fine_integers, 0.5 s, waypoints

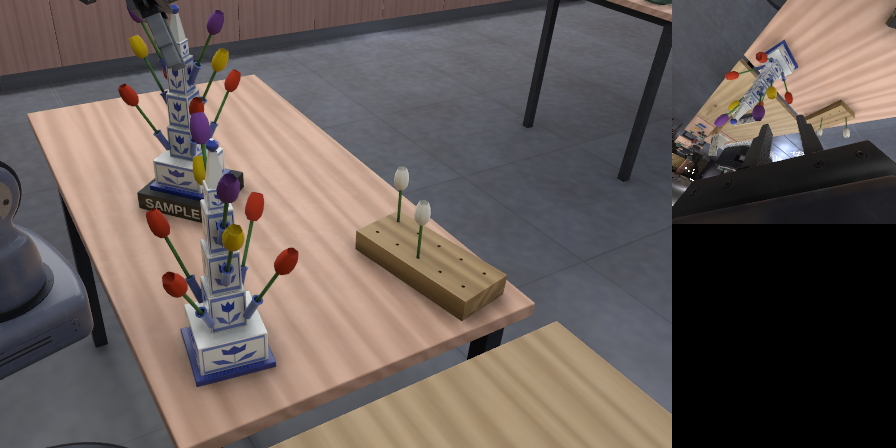R 366 -58 409, 3 -55 -84, 57 69 -44, 37. Base. Camera -129 -887 759, 59 58 -56, 72 -70 3
36635,-5802,40882,8382,27078,-7952,3701,0,0,0

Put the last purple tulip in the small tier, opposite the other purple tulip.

done
